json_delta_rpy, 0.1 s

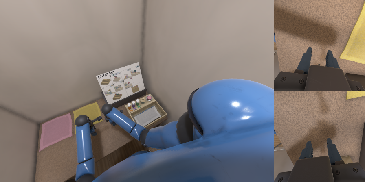R 465 -14 111, -1 0 -100, 100 0 -1, 39. L 464 149 111, 0 0 -100, 100 0 0, 39. Base. Camera 97 -37 911, 55 -31 -78, -49 -87 0

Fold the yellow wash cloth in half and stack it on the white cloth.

{"base": {"forward": 12.7, "left": 25.9, "turn_left": 0.1}}
